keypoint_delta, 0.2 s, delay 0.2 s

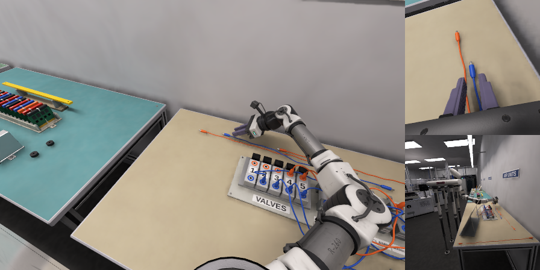R 153 550 604, -69 64 32, 42 1 91, 21. Base. Camera 593, 0 69 73, 100 0 0

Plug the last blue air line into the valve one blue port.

R470526513500501502501501501 B500500500
